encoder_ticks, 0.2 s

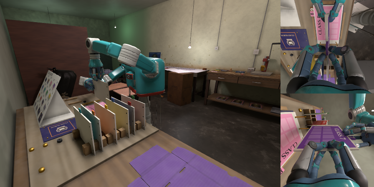R joints 62 4 -35 63 120 -64 -25, 443 170 173, -35 93 -3, 68 28 68, 4, tips 0 -7 122, 8 0 122, 0 10 123, -10 0 122. L joints 97 68 -65 107 -69 101 -52, 420 243 241, 0 -1 -100, -41 -91 1, 15, tips 0 14 122, 15 0 122, 0 -15 123, -14 0 122. Torso joints 404. Base. Camera 452 1148 410, -32 -90 -30, -94 34 -1
2751,2091,1644,2761,3415,1322,1761,4,0,-7,122,8,0,122,0,10,123,-10,0,122,3156,2826,1303,3260,1268,3197,1459,15,0,14,122,15,0,122,0,-15,123,-14,0,122,404,0,0,2048

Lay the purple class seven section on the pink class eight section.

2752,2091,1644,2762,3416,1322,1762,0,0,15,105,-24,0,94,0,-25,93,21,0,95,3156,2826,1303,3260,1268,3197,1459,25,0,19,123,18,0,123,0,-19,123,-19,0,123,404,0,0,2048
